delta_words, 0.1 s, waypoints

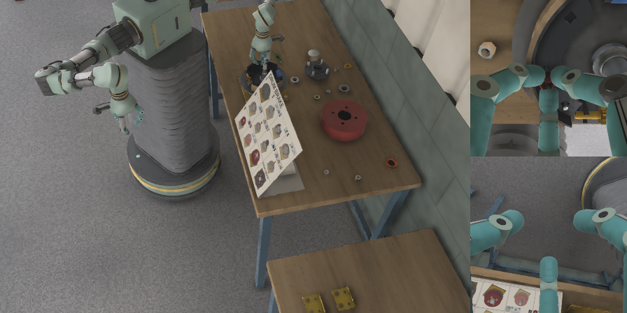R -388 1246 1096, 0 100 0, 4 0 100, 50, tips 0 -33 147, 29 16 147, -28 17 147. L 117 1409 1624, 0 100 0, 68 0 -73, 9, tips 0 11 145, 10 -6 146, -12 -7 146. Base. Camera 1518, 0 80 61, 100 0 0

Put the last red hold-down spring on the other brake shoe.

R right 0 tipaway 0 open 1t500499500i500500500m501500500 L up 1 tipaway 0 close 9t500498499i497501498m504502498 B500500500
